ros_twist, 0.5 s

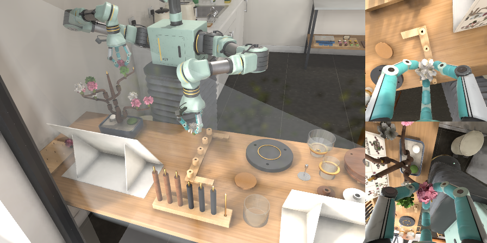R 313 -173 1088, 3 3 -100, -98 21 -2, 34, tips 0 -25 146, 21 12 146, -22 12 146. L 512 317 957, 0 -1 -100, 40 -91 1, 34, tips 0 25 146, 23 -12 146, -21 -12 146. Base. Camera 1267 715 1577, -71 -42 -57, -46 88 -8

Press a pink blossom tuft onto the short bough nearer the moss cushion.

right_twist: {linear: {x: -0.003, y: -0.001, z: -0.018}, angular: {x: 0.00, y: 0.00, z: 0.00}}
right_gripper: {position: 0.019}
right_thumb: {thumb_x: 0.000, thumb_y: 0.000, thumb_z: 0.000}
right_index: {index_x: 0.000, index_y: 0.000, index_z: 0.000}
right_middle: {middle_x: 0.000, middle_y: 0.000, middle_z: 0.000}
left_twist: {linear: {x: 0.000, y: 0.000, z: 0.000}, angular: {x: 0.00, y: 0.00, z: 0.00}}
left_gripper: {position: 0.019}
left_thumb: {thumb_x: 0.000, thumb_y: 0.000, thumb_z: 0.000}
left_index: {index_x: 0.000, index_y: 0.000, index_z: 0.000}
left_middle: {middle_x: 0.000, middle_y: 0.000, middle_z: 0.000}
cmd_vel: {linear: {x: 0.000, y: 0.000}, angular: {z: 0.000}}
